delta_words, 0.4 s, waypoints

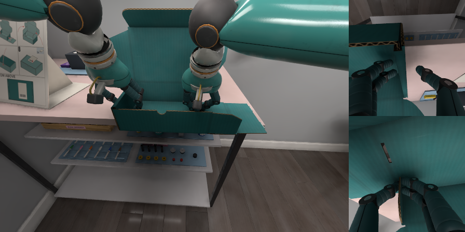R 68 227 343, 4 91 42, -98 -3 17, 0, tips 0 -21 144, 12 -6 141, -12 -5 144. L -144 203 329, -4 90 42, -99 -10 13, 43, tips 0 28 146, 12 -37 147, -12 -29 147. Base. Head 0 38. Camera 1047, 0 62 79, 100 0 0

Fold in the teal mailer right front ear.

R right 4 down 17 near 2 tipnear 1t500510497i500496500m500497499 L left 1 down 5 near 1 tipnear 1 ccw 6 tipright 4 close 11t500492500i500500500m500508500
